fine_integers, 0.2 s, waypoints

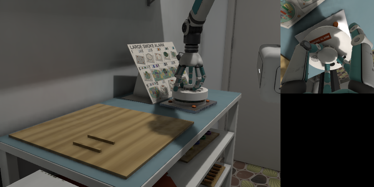R 421 -473 89, 0 0 -100, -99 13 0, 54, tips 0 -33 146, 89 -29 145, 21 30 146, -21 29 146, -90 -29 145. Base. Camera 187 655 326, 38 -90 -23, -92 -39 0
42098,-47282,8925,20678,-23620,-10,5410,0,-3281,14597,8943,-2886,14485,2070,2959,14586,-2106,2949,14624,-8972,-2917,14469,0,0,0

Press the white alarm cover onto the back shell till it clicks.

42034,-47266,8893,20742,-23589,-66,3995,0,-1251,13660,8910,-2870,14501,798,1450,13797,-809,1343,13824,-9012,-2954,14473,55,-16,-2
